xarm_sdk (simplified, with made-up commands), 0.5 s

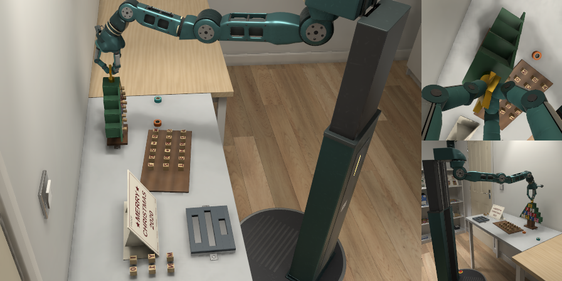R 681 307 305, 4 1 -100, -74 -67 -3, 2, tips 0 -15 151, 5 3 152, -5 3 151. Base. Camera -426 1322 1228, 42 -64 -64, -81 -58 4
arm.set_servo_cartesian([680.7, 307.2, 305.1, -178.2, -1.1, -48.0])
arm.set_gripper_position(9)
arm.move_thumb(0.0, -15.4, 150.6)
arm.move_index(4.9, 2.8, 151.5)
arm.move_middle(-5.4, 3.1, 151.0)
base.move(0.0, 0.0, 0.0)

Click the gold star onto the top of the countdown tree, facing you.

arm.set_servo_cartesian([676.2, 304.8, 294.2, -179.0, -0.9, -47.9])
arm.set_gripper_position(171)
arm.move_thumb(0.0, 9.1, 135.6)
arm.move_index(-27.3, -15.7, 121.2)
arm.move_middle(25.0, -14.7, 123.2)
